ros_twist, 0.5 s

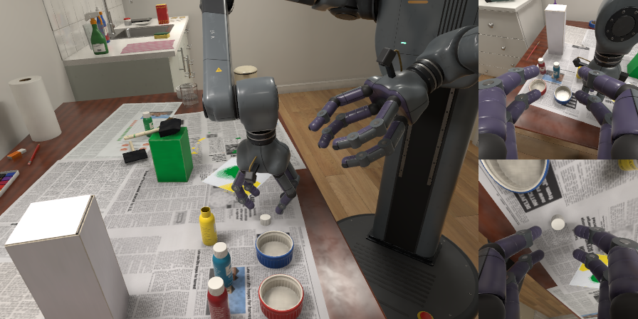R 546 -189 58, -14 -6 -99, 34 -94 0, 50, tips 22 -34 176, 22 35 176, -22 35 176, -22 -35 176. L 556 -31 258, 75 -47 -46, -54 -84 -2, 60, tips 22 40 176, 22 -39 176, -22 -39 176, -22 39 176. Camera 1059 197 536, -64 -58 -49, -64 76 -7

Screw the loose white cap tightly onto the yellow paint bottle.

right_twist: {linear: {x: -0.004, y: -0.002, z: -0.048}, angular: {x: 0.04, y: -0.10, z: 0.00}}
right_gripper: {position: 0.039}
right_thumb: {thumb_x: 0.000, thumb_y: 0.010, thumb_z: 0.000}
right_index: {index_x: 0.000, index_y: -0.010, index_z: 0.000}
right_middle: {middle_x: 0.000, middle_y: -0.010, middle_z: 0.000}
right_ring: {ring_x: 0.000, ring_y: 0.010, ring_z: 0.000}
left_twist: {linear: {x: 0.000, y: -0.001, z: 0.000}, angular: {x: 0.00, y: 0.00, z: 0.00}}
left_gripper: {position: 0.060}
left_thumb: {thumb_x: 0.000, thumb_y: 0.000, thumb_z: 0.000}
left_index: {index_x: 0.000, index_y: 0.000, index_z: 0.000}
left_middle: {middle_x: 0.000, middle_y: 0.000, middle_z: 0.000}
left_ring: {ring_x: 0.000, ring_y: 0.000, ring_z: 0.000}
